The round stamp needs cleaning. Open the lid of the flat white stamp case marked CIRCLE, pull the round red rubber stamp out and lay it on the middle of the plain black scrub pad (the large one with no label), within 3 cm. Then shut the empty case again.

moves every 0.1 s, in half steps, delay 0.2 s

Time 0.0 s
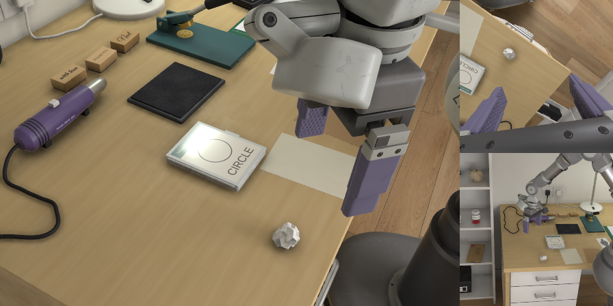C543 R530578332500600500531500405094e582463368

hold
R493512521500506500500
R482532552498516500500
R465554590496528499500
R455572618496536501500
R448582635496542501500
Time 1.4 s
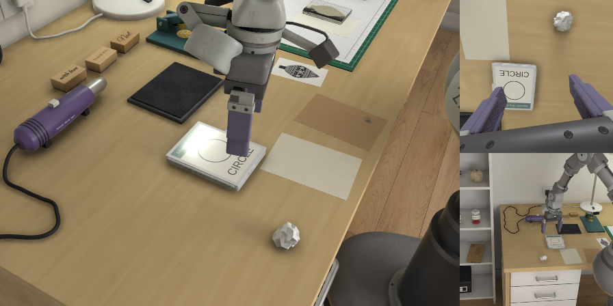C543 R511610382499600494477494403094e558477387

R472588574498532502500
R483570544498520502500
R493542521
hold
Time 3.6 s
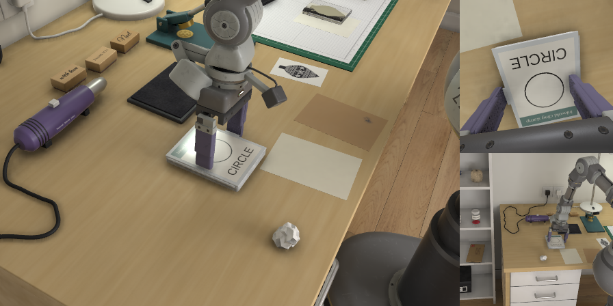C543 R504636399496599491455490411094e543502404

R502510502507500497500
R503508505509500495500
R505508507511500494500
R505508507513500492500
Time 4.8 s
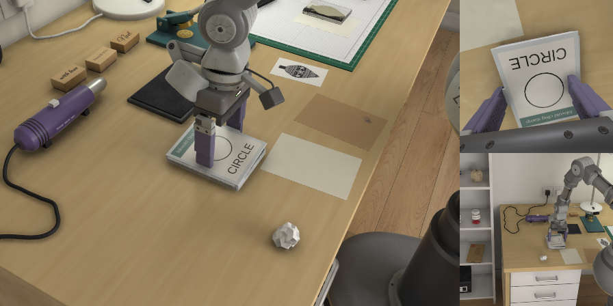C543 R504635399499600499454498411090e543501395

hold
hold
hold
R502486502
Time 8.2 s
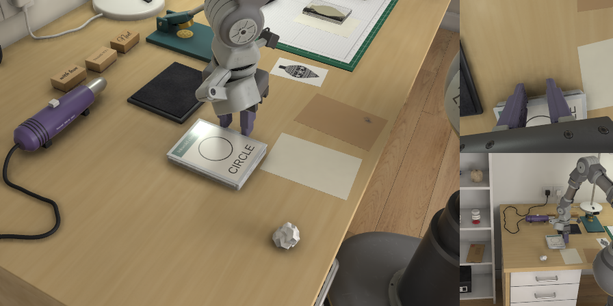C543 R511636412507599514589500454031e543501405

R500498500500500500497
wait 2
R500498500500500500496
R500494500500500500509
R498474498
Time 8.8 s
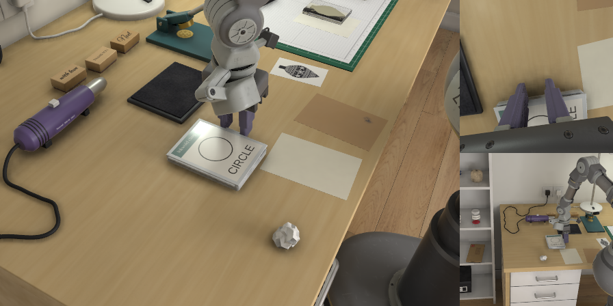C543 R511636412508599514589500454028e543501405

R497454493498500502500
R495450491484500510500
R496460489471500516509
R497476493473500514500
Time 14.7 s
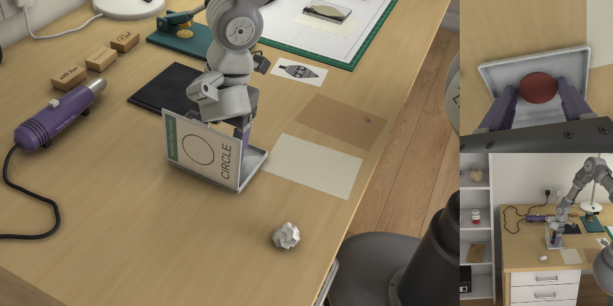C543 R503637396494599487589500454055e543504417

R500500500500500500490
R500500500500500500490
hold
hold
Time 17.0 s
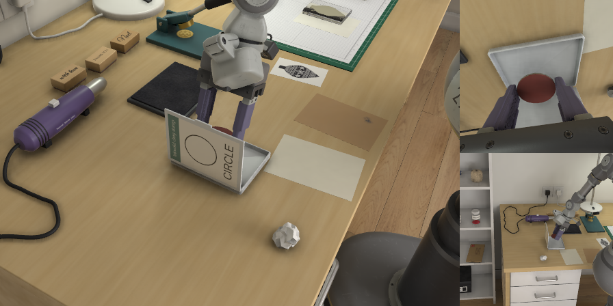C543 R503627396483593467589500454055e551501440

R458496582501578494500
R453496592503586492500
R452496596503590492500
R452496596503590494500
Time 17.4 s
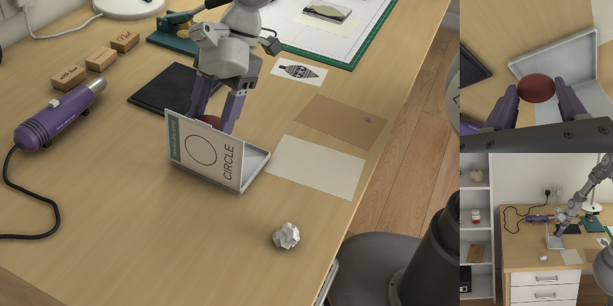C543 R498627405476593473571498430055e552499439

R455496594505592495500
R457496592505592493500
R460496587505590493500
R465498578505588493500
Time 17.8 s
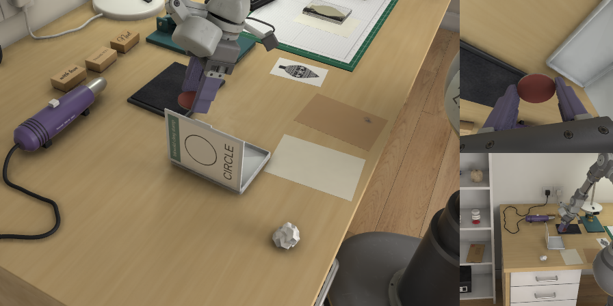C543 R490627421471595488527496404055e550498432

R471502568505586495500
R474510559505574495500
R476518551503558496500
R484516536502536498500
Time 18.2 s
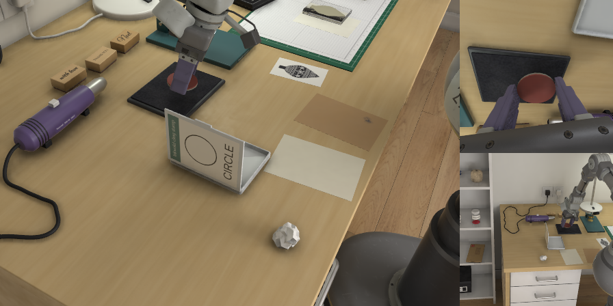C543 R484627434473596504477498403055e545500420

hold
R499504506
R500500502
hold
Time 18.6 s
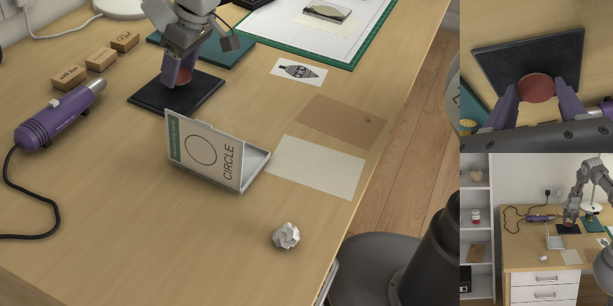C543 R481629441477597512452500412055e542505413

hold
R500514500500496500500
R500528500500492500500
R500534500500490500500
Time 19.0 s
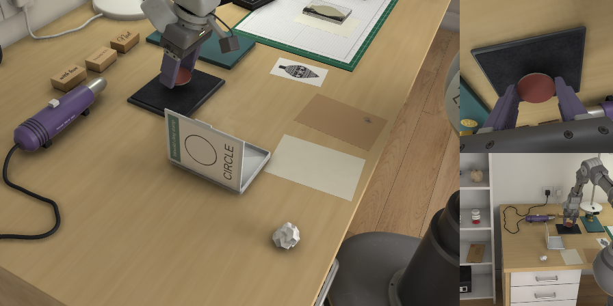C543 R481629441477596512452500412055e542506413

R502528500500494500513
R500516498
hold
hold
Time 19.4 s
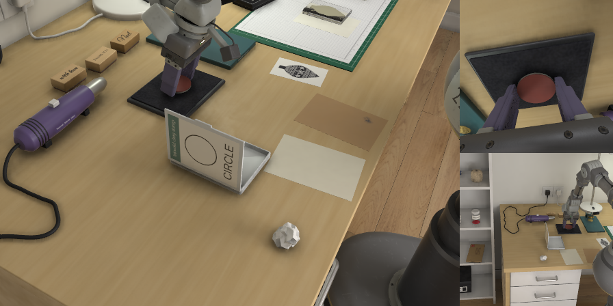C543 R481634441477597512456500410055e541509415

hold
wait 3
R503460494500500498500
R507424483499500496467
R516396448497500491500
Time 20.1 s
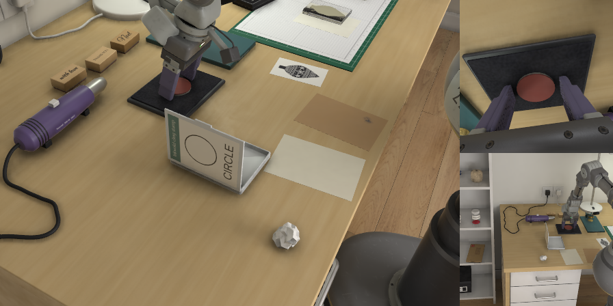C543 R481635441477597512456500410068e541510415

R531396410494500485500
R540404377493500481500
R544412361492500476500
R548420352492500474500
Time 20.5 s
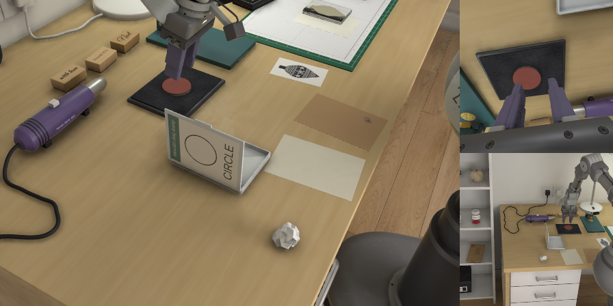C543 R484619432481598510456500410035e544498409

R548430350492500474500
R548448350493500479500
R547468356495500483500
R543490367496500487500
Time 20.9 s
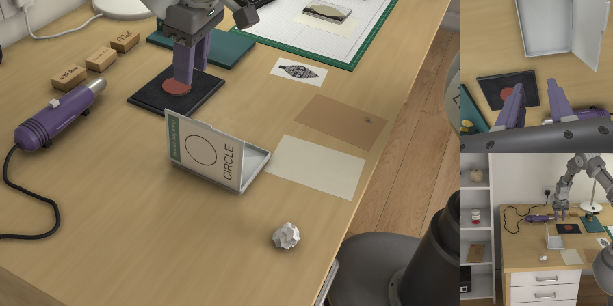C543 R491607408494600505456502410035e550487394

R537504384497500491500
R524508423499500494500
R513506459
hold
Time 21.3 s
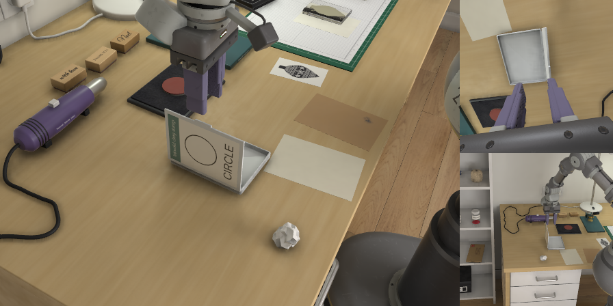C543 R498605387500600503456503410035e555483381

hold
hold
hold
R496524499500506500500
R499546506498512500500
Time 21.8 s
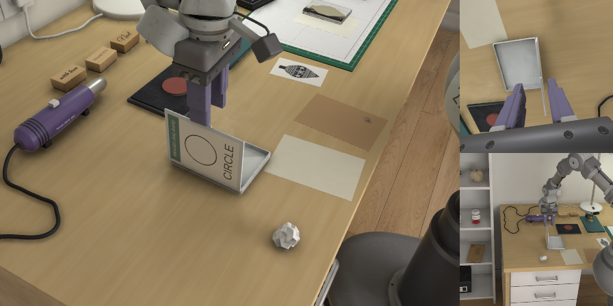C543 R499605384502600503456504410035e555484378

R518548541493512503500
R540534577489506506500
R549536589487502508500
R543552574484500510500
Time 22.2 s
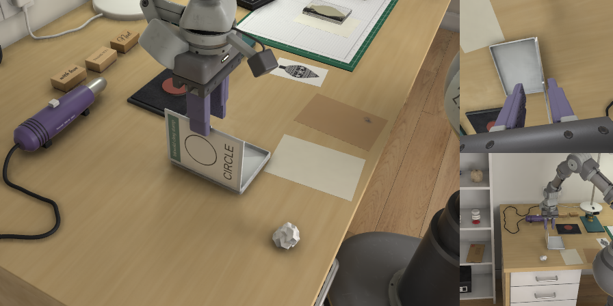C543 R500612387501600502452502412035e553487379

R533568558484500510500
R530572553485500508500
R532578556487500506500
R530582553491500505500
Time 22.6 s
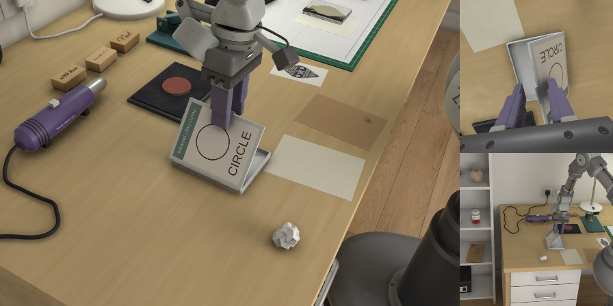C543 R507620399496600493452492413035e550487396

R524574540
R514556525
R506538511
R503528505
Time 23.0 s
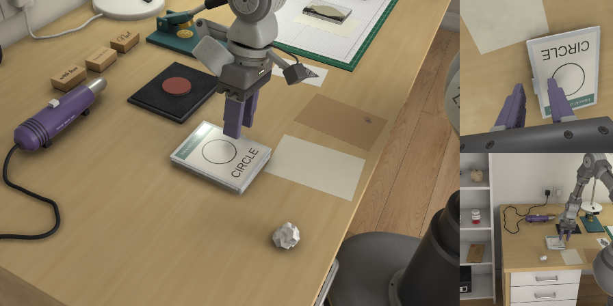C543 R511633407494599488452487413035e546495412

R502518502
R502514502500500500500
hold
hold
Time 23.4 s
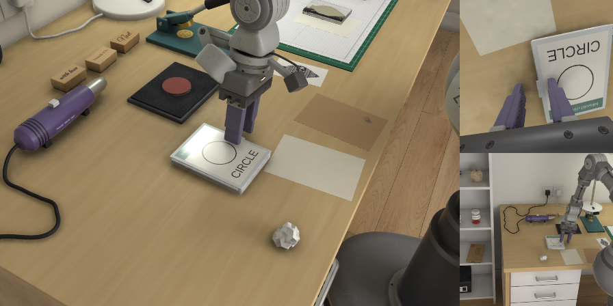C543 R512636408493599487452486413035e545499415

hold
R506478501
R514442500502502498540
R531402497502500498540
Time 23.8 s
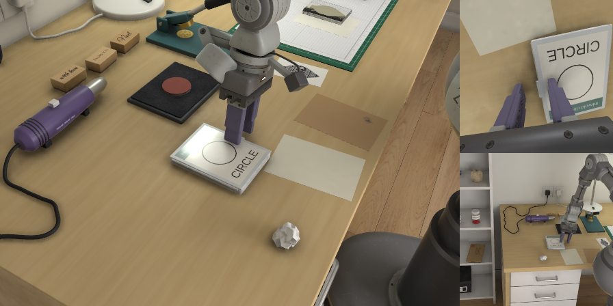C543 R512636408492599487452485413035e545499417

R551378496502500500540
R563382496500500498540
R565398496500500498540
R547430497500500498520
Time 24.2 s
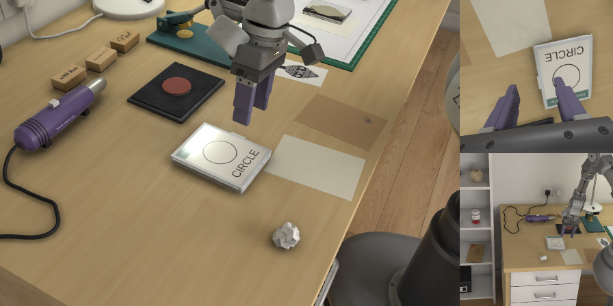C543 R517621408492599488452486413064e551487415

R527464498
hold
hold
hold
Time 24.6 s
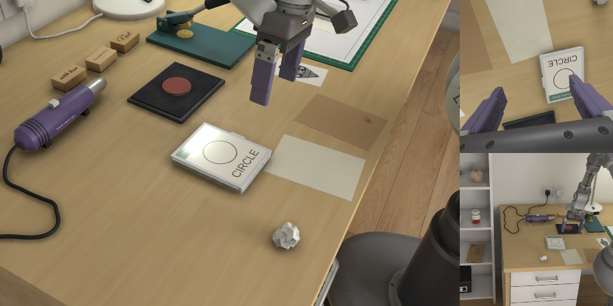C543 R524610407493599488452486413094e560474413

hold
hold
hold
hold
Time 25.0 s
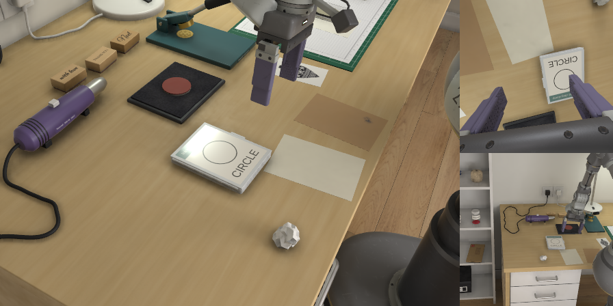C543 R524610407493599488452486413094e560474413

hold
hold
hold
hold
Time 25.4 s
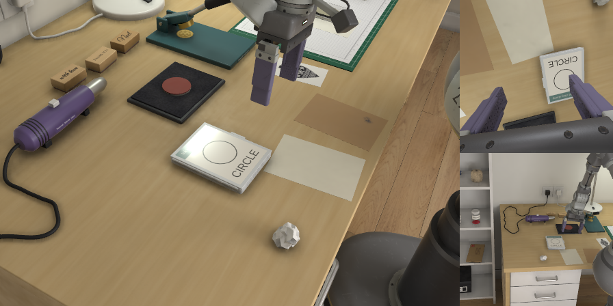C543 R524610407493599488452486413094e560474413

done
